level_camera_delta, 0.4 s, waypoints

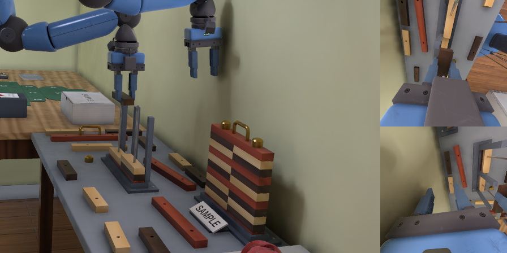R 57 212 1572, 11 99 4, -92 12 -37, 50. L -157 299 1585, 4 100 -1, -93 3 -37, 29. Base. Camera 520, 2 23 97, 100 -9 0

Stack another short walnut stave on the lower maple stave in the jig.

R500500500 L501591500502500501471 B500500500
